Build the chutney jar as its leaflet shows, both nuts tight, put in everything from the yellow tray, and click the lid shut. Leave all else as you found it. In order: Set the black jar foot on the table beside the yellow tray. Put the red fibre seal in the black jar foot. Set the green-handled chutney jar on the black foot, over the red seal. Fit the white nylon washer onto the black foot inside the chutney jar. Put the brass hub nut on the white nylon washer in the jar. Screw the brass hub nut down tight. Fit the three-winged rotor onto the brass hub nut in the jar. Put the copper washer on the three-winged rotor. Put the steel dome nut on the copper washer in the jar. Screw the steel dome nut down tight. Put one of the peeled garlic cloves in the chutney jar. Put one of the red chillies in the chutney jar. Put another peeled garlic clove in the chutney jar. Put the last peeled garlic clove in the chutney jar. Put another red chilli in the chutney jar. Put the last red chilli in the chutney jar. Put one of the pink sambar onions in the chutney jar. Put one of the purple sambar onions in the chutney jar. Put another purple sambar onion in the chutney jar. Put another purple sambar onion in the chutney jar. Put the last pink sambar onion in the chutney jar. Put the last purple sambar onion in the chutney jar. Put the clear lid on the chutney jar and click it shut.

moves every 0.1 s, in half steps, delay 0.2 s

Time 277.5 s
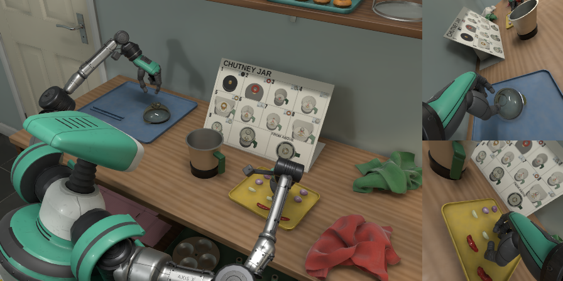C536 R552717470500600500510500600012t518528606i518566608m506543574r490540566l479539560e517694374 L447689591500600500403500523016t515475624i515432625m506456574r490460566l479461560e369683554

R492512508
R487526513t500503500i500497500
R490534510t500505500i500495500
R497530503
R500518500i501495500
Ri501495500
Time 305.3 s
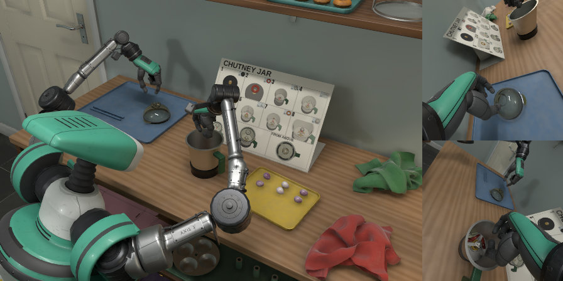C536 R498687510500600500450500586006t517531606i518562608m506543574r490540566l478539559e516679418 L447689591500600500403500523016t515475624i515432625m506456574r490460566l479461560e369683554

R500494500
hold
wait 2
Rt500497505i500503505m500500505
Rt500486514i499517515m499504521
Rt500471518i500532517m498525543
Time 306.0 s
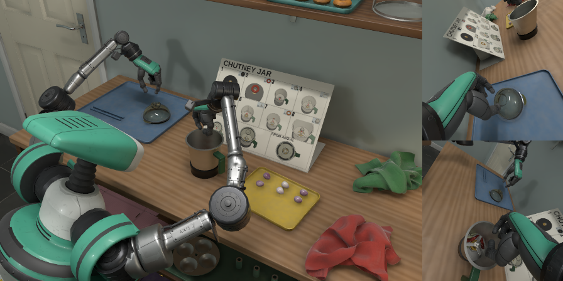C536 R498685510500600500450500586007t517531606i518562608m506543574r490540566l478539559e515677418 L447689591500600500403500523016t515475624i515432625m506456574r490460566l479461560e369683554

Rt499464511i506536509m500549544
Rt499472502i505521501m501556526
Rt498485498i505509498m502534507
Ri502504499m501518500
hold
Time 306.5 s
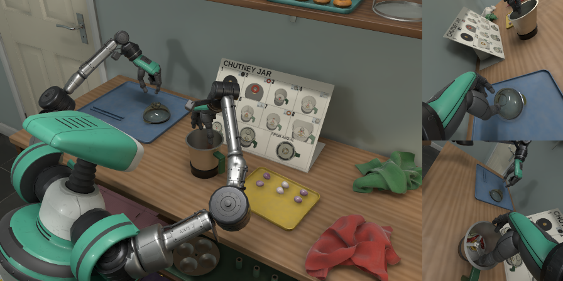C536 R498685510500600500450500586093t517491624i522602625m506596626r490540566l478540559e515677418 L447689591500600500403500523016t515475624i515432625m506456574r490460566l479461560e369683554

hold
R503478497m500500499
R508460493t500502501i500497501m500497500
R521466488500498500500t500504501i500498501m500498500
R537486481t500505502i500498501m500498501r500500498l501500498
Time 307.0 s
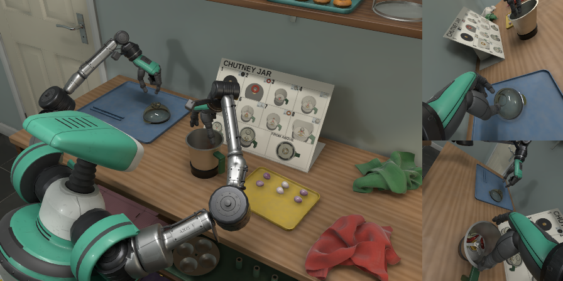C536 R498682510500600500450500587096t515488623i523606624m506606625r490540566l478540559e515675418 L447689591500600500403500523016t515475624i515432625m506456574r490460566l479461560e369683554

R546502477t500502501i500496501m500496500r500500501l501500501
R546510477500498500500t500504501i500499500m500499500r500500501
R544510477t500507501i500499500m500499500r500500499l500500499e509504479
R542510476t500503500i500497500m500497500r500499500l500499500
R542510476t500502499i500495500r500500501
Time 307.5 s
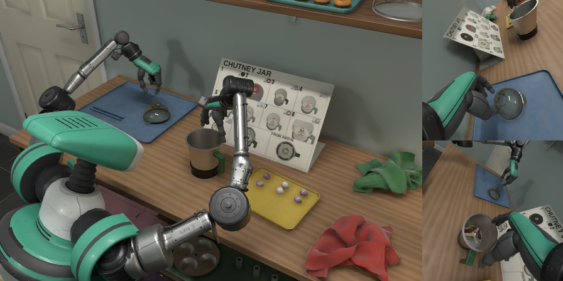C536 R509681505500600500448500586093t515494625i523602625m506602626r490540566l479539560e516677415 L447689591500600500403500523016t515475624i515432625m506456574r490460566l479461560e369683554

R544512477500498500500t500501499i500496500m500494500r500500501l500500501
R546512477t500503500i501496500
R544512477t500505500i501496500m500494500
R542510476t500505500i500496500
R544512477500498500500t500504500i500496500m500494500
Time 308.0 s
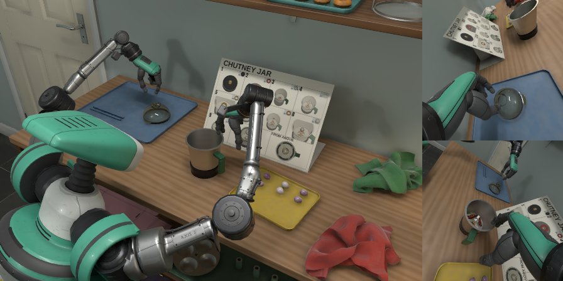C536 R520684499500600500447500585082t515499624i523596626m506596626r490540566l478539559e518679412 L447689591500600500403500523016t515475624i515432625m506456574r490460566l479461560e369683554

R544512477t500504500i500496500
R544512479t500504500i500494500m500495500
R544510479498498500500t500504500i500496500m500495500e499498496
R544510477t500504500i500496500m500495500e499496496
R542510476500498498500t500504500i500496500m500495500
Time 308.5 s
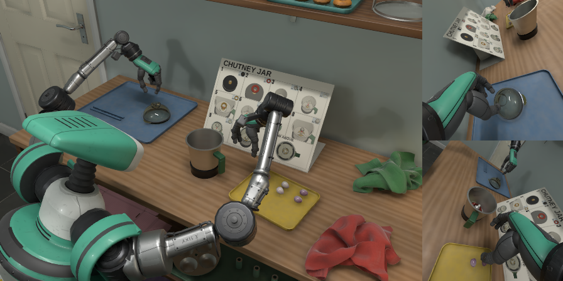C536 R532687493500600500447499585068t515506625i524588626m506588626r490540566l478539559e519682409 L447689591500600500403500523016t515475624i515432625m506456574r490460566l479461560e369683554

R544512477t500506500i500493500m500495500
R544510477t500504500i500495500m500495500
R544512477500498500500t500506500i500495500m500494500
R544512479t500504500i500495500m500494500
R542514478t500506500i500495500m500494500
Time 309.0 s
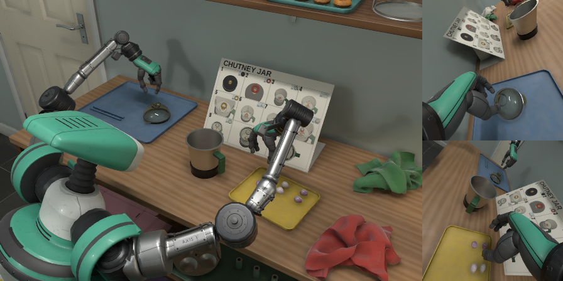C536 R545691486500600500445500584052t515513625i524580626m506580626r490540566l478539559e519682409 L447689591500600500403500523016t515475624i515432625m506456574r490460566l479461560e369683554

R542520478498498500500i500494500m500494500
R542530478t500504500i500494500m500494500
R539548482t500504500i500494500
R532564483t500504500
R519564488t500501500i500499500e509528475
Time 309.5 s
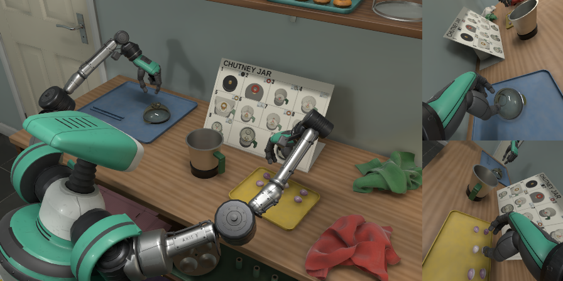C536 R557697481500600500444500583035t515520625i524571626m506570626r490540566l478539559e519684411 L447689591500600500403500523016t515475624i515432625m506456574r490460566l479461560e369683554

R507550497t500504499i500497499m500498499r500500499l501500499
R500526500t500503500i500500499m500500499r500501500l501500500
Ri500501500r500500501
Rm500501500r500500501l500500501
hold
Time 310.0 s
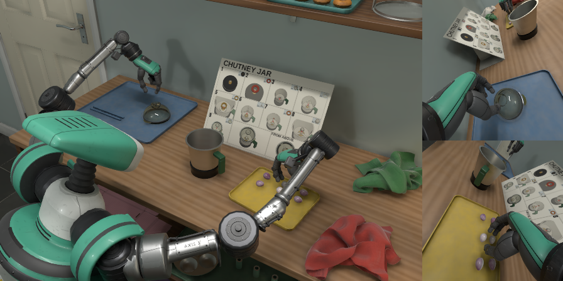C536 R560710479500600499444500583028t516525624i524567625m506568625r490540566l479539559e520689407 L447689591500600500403500523016t515475624i515432625m506456574r490460566l479461560e369683554

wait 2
R491508502t499498500i500501500m500502500
R485518503t499497500i500502500m500503500
R487528503
R493532503t500504500i500497500m500497500
R496532501t500506500i500495500
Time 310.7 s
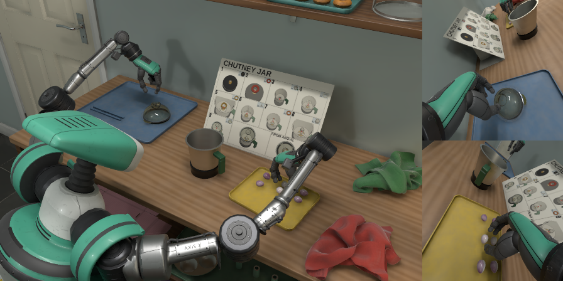C536 R559712479500600499444500583031t515524625i524570625m506570625r490540567l479539560e521691405 L447689591500600500403500523016t515475624i515432625m506456574r490460566l479461560e369683554

R498528500t500506500i500495500m500496500
R500516498t500505500i500495500m500496500
Rt500505500i500495500m500496500
Rt500499500i500495500m500496500
Rt501503499i499498500m500499500r500500499l500500499
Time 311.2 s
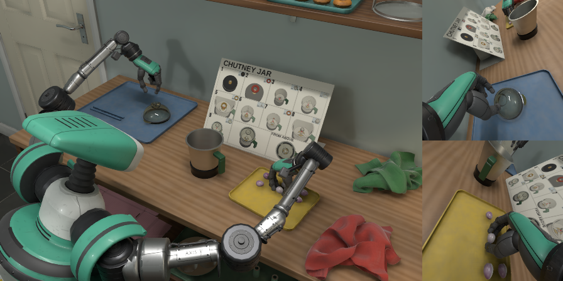C536 R558719479500600500444500583021t515529625i524564626m506566625r490540567l479539560e522695403 L447689591500600500403500523016t515475624i515432625m506456574r490460566l479461560e369683554

Rt501506498i499498499m500499499r500500497l500500497
Rt501507498i499499499
R500502500t501508498i500497499m500497499r500500497l501500497
Rr500500497
Rr500500497l501501498
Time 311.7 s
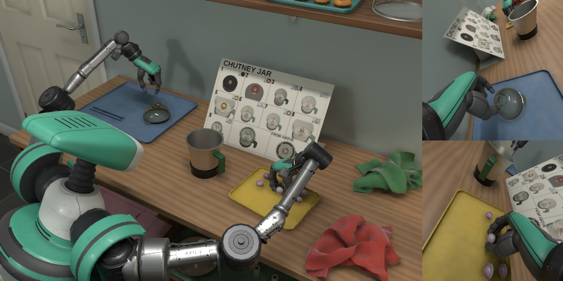C536 R558719479500600500444500583019t515530624i524564626m506566625r490540564l479539557e522695403 L447689591500600500403500523016t515475624i515432625m506456574r490460566l479461560e369683554

hold
R500498500
R500478500r500501498l500501499
R496454501
R487424505e493462515
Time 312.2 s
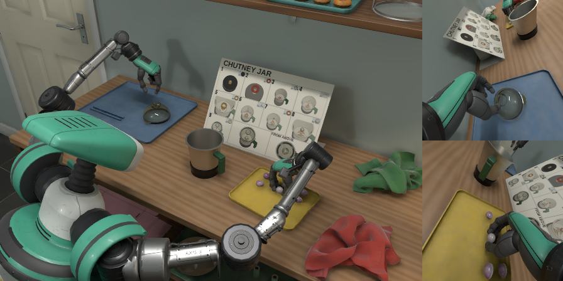C536 R558718480500600500444500583019t515530624i524563626m506565625r490540560l479540554e521694403 L447689591500600500403500523016t515475624i515432625m506456574r490460566l479461560e369683554

R473406511500502500500e492454519
R447408525500506500500t500505499e490462506
R424424537500510500500r500501500e495472497
R406442547500514500500r500500501l500499501e497482493
R394454553500514500500e495486493
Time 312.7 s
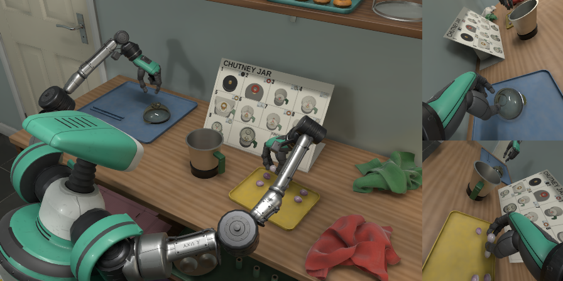C536 R547696485500600500448500585019t515530624i524563626m506565625r490541559l479541554e520684406 L447689591500600500403500523016t515475624i515432625m506456574r490460566l479461560e369683554

R388462555500514500500
R388462555502514500500t501507499
R388464555502516500500r499501499l500500499
R390464554502516500500e488468528
R394472553500514502500i499497499e483466533
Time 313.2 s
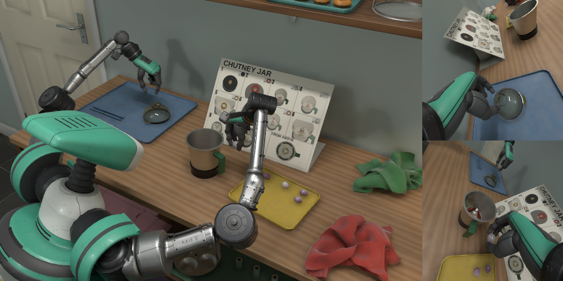C536 R521686498501600500459501591019t515530625i524563626m506565625r490541560l478540555e519681407 L447689591500600500403500523016t515475624i515432625m506456574r490460566l479461560e369683554

R404482547500512502500e483472531
R438512531502508500500
R473534512t501506498
R494528501
R500508498
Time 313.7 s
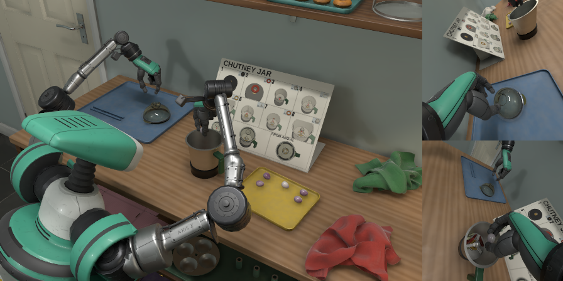C536 R497684510501600500468501595019t515530625i524563625m506565625r490542559l478540554e515674414 L447689591500600500403500523016t515475624i515432625m506456574r490460566l479461560e369683554

Rt501505499
Rr500500501l501500501
R500504500
R500522500
R500540498t500504499i500498499m500498499
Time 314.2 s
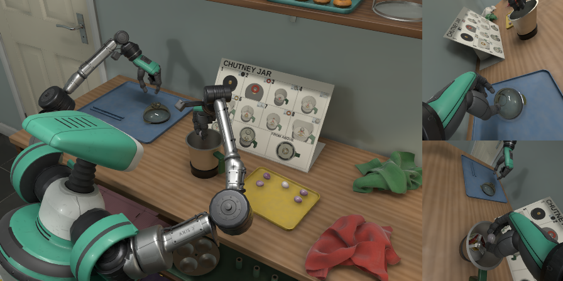C536 R497687510500600500468500595019t515530625i524563625m506565625r490542560l479540555e516676414 L447689591500600500403500523016t515475624i515432625m506456574r490460566l479461560e369683554

R502548498t500501500i500499500m500499500
R502546498t500499500i500501500m500501500
R500528500t500499500i500502500m500502500
Rt500498500i500502500m500502500
Rt500498500i500503500m500503500
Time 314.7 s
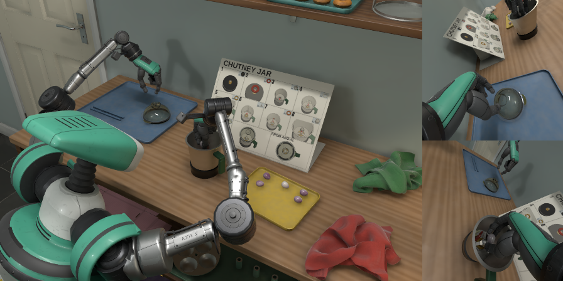C536 R497697510500600500468500595022t515528625i524564625m506566625r490542560l479540555e518682411 L447689591500600500403500523016t515475624i515432625m506456574r490460566l479461560e369683554

R498494500t500497500i500504500r500499501l500500501
R500476498m500501500r500500502l500500502e495484503
R503452497500502500500r500500502e490470506
R521430488500504500500r500500502l500500502
R544424479500508500500r500500502
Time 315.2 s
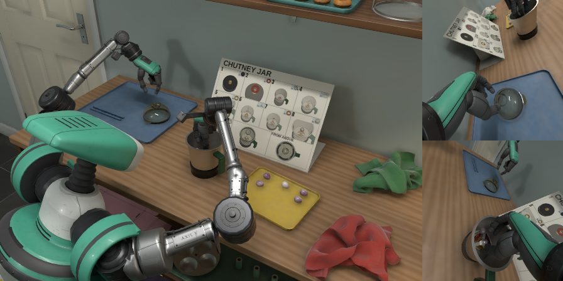C536 R498692510500600500469500595028t515525625i524568625m506569625r490542562l478540556e517679412 L447689591500600500403500523016t515475624i515432625m506456574r490460566l479461560e369683554

R576460463500514500500i500499500r500500502l500500502
R601502450500518500500t500501500m500499500
R614530445500518500500r500499501e514524444
R614540445500518500500r500499501l501499501e512524447
R608546448500518500500e509524451
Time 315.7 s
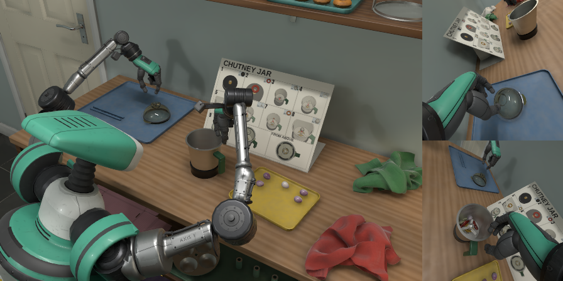C536 R516685501500600500480500598027t515526625i524568625m506568625r490541565l478540559e518677407 L447689591500600500403500523016t515475624i515432625m506456574r490460566l479461560e369683554

R600552452498518500500
R580566462498514498500r500500501
R553580475500510498500
R525574487
R507556495
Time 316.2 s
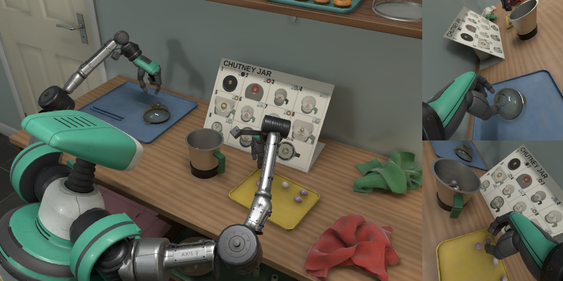C536 R543703488500600500495500600027t515526625i524568625m506568625r490540566l479539560e520687392 L447689591500600500403500523016t515475624i515432625m506456574r490460566l479461560e369682554

R500530500
hold
hold
hold
R494516501
R489536502t500504500i500497500m500497500
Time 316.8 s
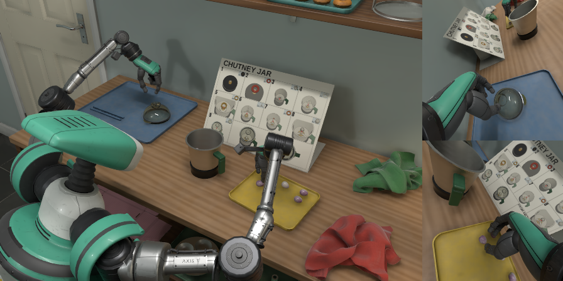C536 R544710488500600500496500600027t515526625i524568625m506568625r490540566l479539560e521691390 L447689591500600500403500523016t515475624i515432625m506456574r490460566l479461560e369682554

R494544501t500506500i500495500m500495500e501512488
R498540500t500506500i500495500m500495500e500508490
R500522500t500506500i500495500m500495500
Rt500501500i499500500m500495500
Rt500503499i499499500m500499500
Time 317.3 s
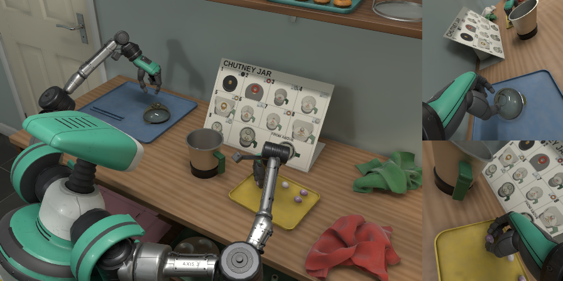C536 R543719488500600500496500600017t515531625i524563626m506563625r490540566l479539560e521693387 L447689591500600500403500523016t515475624i515432625m506456574r490460566l479461560e369683554

R500504500t501507498i499497499m500498499r500500498l500501498
Ri500496499m500498498r500500497l501500497
Rt501508498i500496499m500497498r500500497l501500497
Rr500500497l500500498
Rm500497499r500500497l500500498
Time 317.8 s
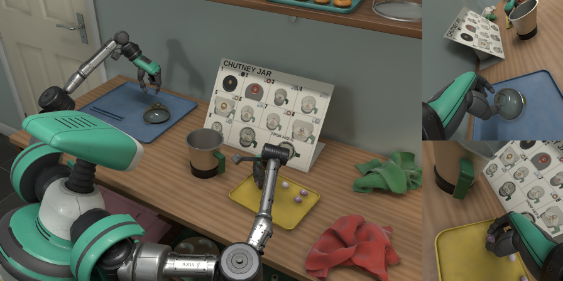C536 R543719488500600500496500600016t515532625i524563626m506562625r490540564l479539557e521693387 L447689591500600500403500523016t515475624i515432625m506456574r490460566l479461560e369683554

hold
Rr500501498l500501498
R500500500
R500480500
R498454502
R491422504500500500500
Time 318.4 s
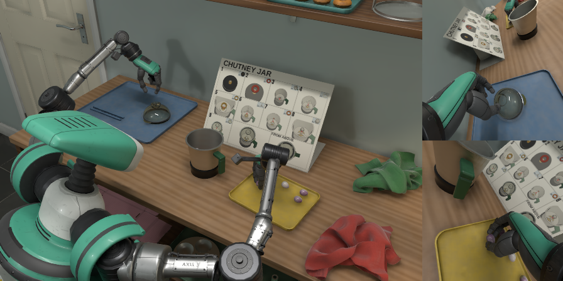C536 R543719488500600500496500600015t515532625i524563626m506562625r490541560l478540554e521693388 L447689591500600500403500523016t515475624i515432625m506456574r490460566l479461560e369683554

R480404508
R459400518500496500500e495456532
R438410529500494500500e493452540
R415428541500492500500e493458543
R400442548500492500500e492464545
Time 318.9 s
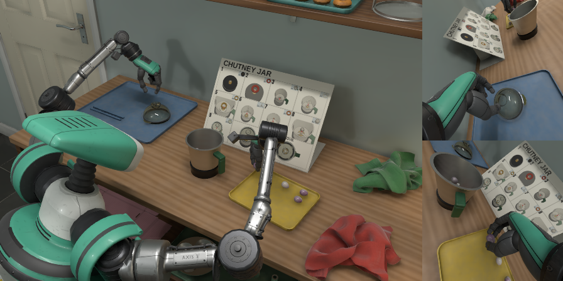C536 R536697491500600500494500600015t515532625i524563626m506562625r490541560l478540554e520683395 L447689591500600500403500523016t515475624i515432625m506456574r490460566l479461560e369683554

R390454552500490500500e489468551
R388460553500490500500e486470554
R393468550500490500500e484472554
R404480545500492500500e483476548
R436508529e492492525
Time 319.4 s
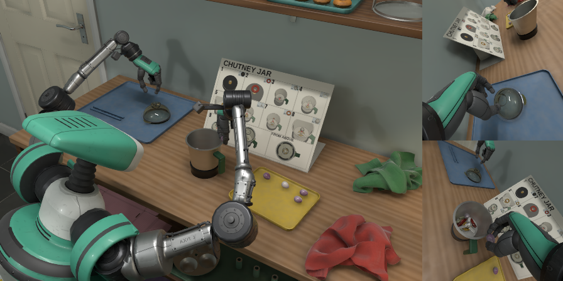C536 R509683505501600500486500599015t515532625i524563626m506562625r490541560l478540554e516675409 L447689591500600500403500523016t515475624i515432625m506456574r490460566l479461560e369683554

R471534512502498502500e504510501
R495530503502498502500
hold
hold
R498498500
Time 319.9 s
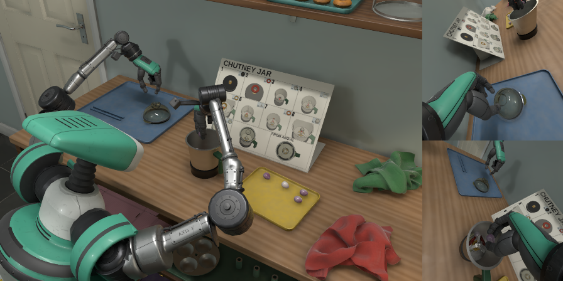C536 R497686510500600500482500598015t515532625i524563626m506562625r490541560l478540554e516675412 L447689591499600500403500523016t515475624i515432625m506456574r490460566l479461560e369683554

R500502500
R500520498
R500540498t501505499m500498499r500501499
R502548500t500502500i500499500m500499500r500500499
R500546500t500499500i500501500m500501500r500499500
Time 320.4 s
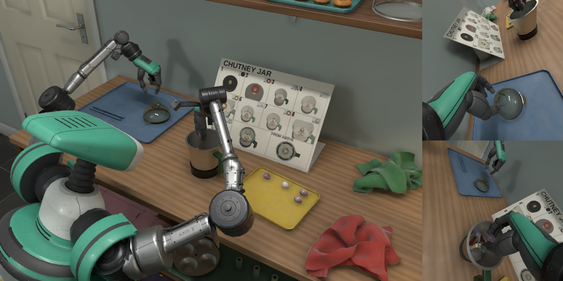C536 R497689510500600500482500598015t515532625i524563626m506562625r490541560l478540554e517677411 L447689591500600500403500523016t515475624i515432625m506456574r490460566l479461560e369683554

R500528498t500499500i500502500r500500501
Rt500498500i500502500m500502500
Rt500498500i500503500m500503500
R498494500t500495500i500505500m500505500r500500501l500500501
R500476500i500503500r500499503l500499502
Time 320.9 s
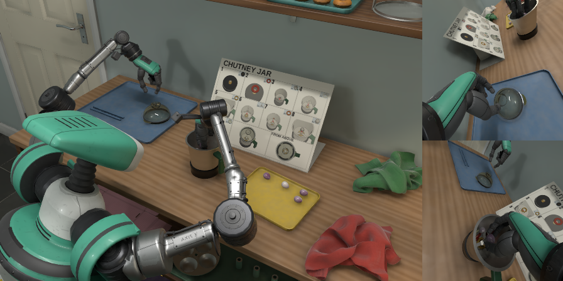C536 R497697510500600500482500598020t514530625i524565626m506564625r490541560l478540554e518680409 L447689591500600500403500523016t515475624i515432625m506456574r490460566l479461560e369683554

R502454498r500498503l500499504
R517432489r500499503l501499504e488470508
R537424479500498500500r500500502e489468495
R566454461500496500500r500500502
R594498447498494500500r500500502l500500501
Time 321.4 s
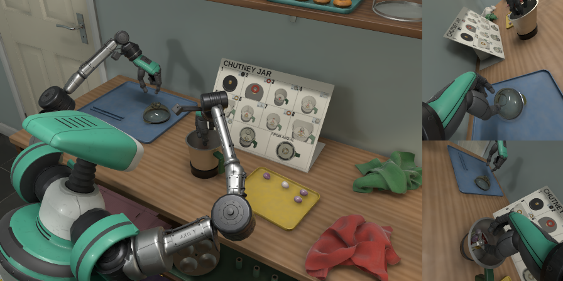C536 R499688509500600500482500598028t514525625i524568626m506568625r490540563l478539558e517676411 L447689591500600500403500523016t515475624i515432625m506456574r490460566l479461560e369682554

R609526442500494500500
R607536442500494500500
R605540441500494500500e509528457
R605540443500494500500i499501500
R605540441498496500500
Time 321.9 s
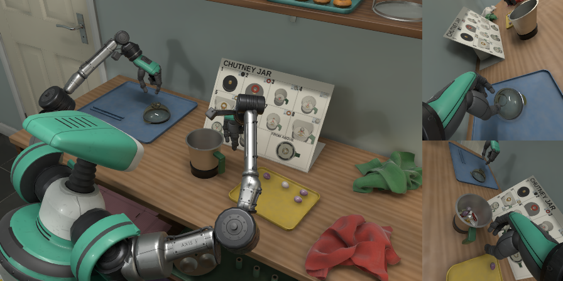C536 R526688494500600500477500597028t514525625i524568626m506568625r490540566l479539559e520682399 L447689591500600500403500523016t515475624i515432625m506456574r490460566l479461560e369683554

R605542441498496498500
R605542443500494498500
R605540443500494500500e501510504
R600538444498494500500e500502518
R589536450e502496527
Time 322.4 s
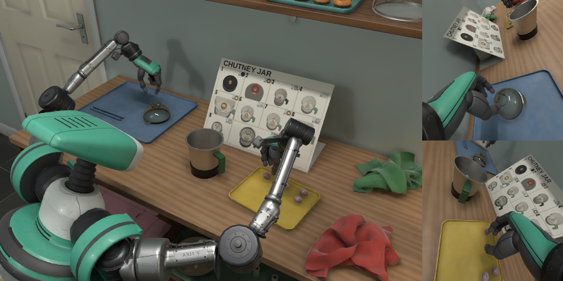C536 R552699480500600501472499596029t514525625i523569626m506568625r490540566l479539559e521687396 L447689591500600500403500523016t515475624i515432625m506456574r490460566l479461560e369683554

R560538468498496498500
R532536484
R511522494
hold
hold
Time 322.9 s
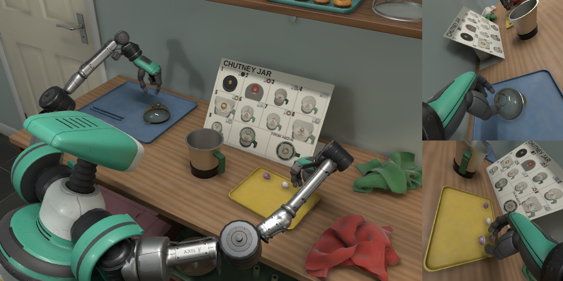C536 R572709469500600500468500595029t514525625i523569626m506568625r490540566l479539559e521689400 L447689591500600500403500523016t515475624i515432625m506456574r490460566l479461560e369683554

hold
hold
hold
R491516502
R485534505t501505500i500496500m500497500
